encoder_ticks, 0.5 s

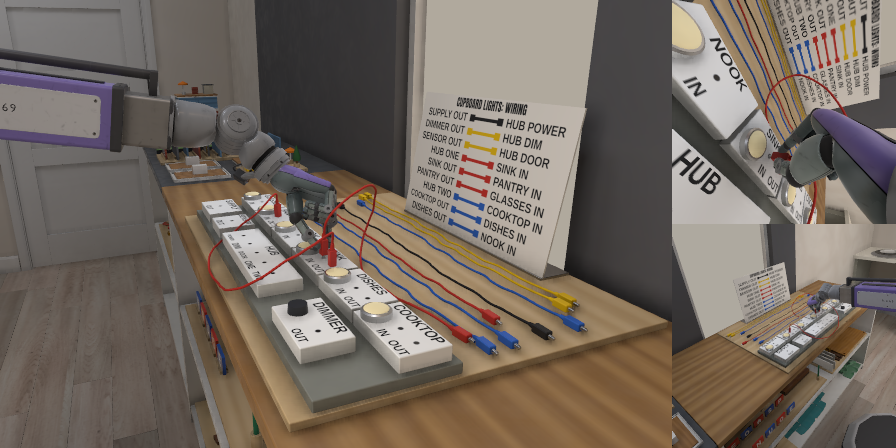R joints 15 80 49 -31 -42 1, 648 -240 918, -9 -49 -86, 98 -17 0, 0, tips 13 40 122, 16 62 122, 7 33 70, -8 29 64, -17 31 57. Torso joints 686. Base. Camera 224 -963 1212, 51 81 -30, 84 -54 -1
2218,2964,49,1695,1564,2054,0,13,40,122,16,62,122,7,33,70,-8,29,64,-17,31,57,686,0,0,2048

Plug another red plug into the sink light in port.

2242,2974,49,1796,1565,2006,0,17,59,113,19,42,116,7,32,70,-8,30,63,-16,31,58,686,0,0,2048
